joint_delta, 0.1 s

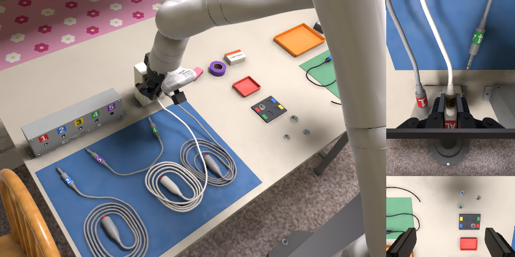R joints 47 24 -1 81 1 75 132, 375 23 259, 0 0 -100, 0 100 0, 85. L joints 4 46 22 81 -26 43 -153, 686 401 81, 25 0 -97, 1 100 0, 12. Camera 164 763 776, 42 -43 -80, -60 -79 11

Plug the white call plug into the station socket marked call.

L500495498511497488504489
